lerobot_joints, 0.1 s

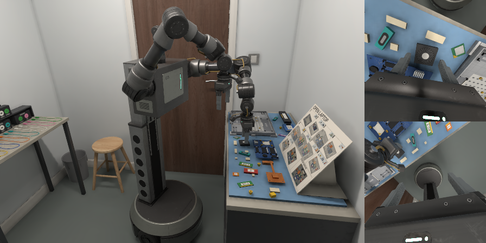R joints 145 -2 -133 107 -33 42 -161, 455 -41 1108, 0 0 -100, 0 -100 0, 110. L joints 97 10 -116 89 -66 7 15, 542 106 858, 0 1 -100, -45 89 0, 71. Torso joints 717. Base. Camera 849 -1110 1509, -47 78 -40, 86 50 -4
{"right_j1.pos": 145.1, "right_j2.pos": -1.6, "right_j3.pos": -132.7, "right_j4.pos": 107.2, "right_j5.pos": -32.7, "right_j6.pos": 41.5, "right_j7.pos": -160.9, "right_grip.pos": 100, "left_j1.pos": 97.1, "left_j2.pos": 10.3, "left_j3.pos": -116.1, "left_j4.pos": 88.6, "left_j5.pos": -65.6, "left_j6.pos": 7.3, "left_j7.pos": 14.8, "left_grip.pos": 65, "t1.pos": 716.7, "forward.pos": 0.0, "left.pos": 0.0, "turn_left.pos": 0.0}

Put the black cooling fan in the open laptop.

{"right_j1.pos": 145.1, "right_j2.pos": -1.6, "right_j3.pos": -132.7, "right_j4.pos": 107.2, "right_j5.pos": -32.7, "right_j6.pos": 41.5, "right_j7.pos": -160.9, "right_grip.pos": 100, "left_j1.pos": 95.1, "left_j2.pos": 10.2, "left_j3.pos": -116.6, "left_j4.pos": 87.8, "left_j5.pos": -64.3, "left_j6.pos": 5.8, "left_j7.pos": 14.3, "left_grip.pos": 65, "t1.pos": 716.7, "forward.pos": 0.0, "left.pos": 0.0, "turn_left.pos": 0.0}
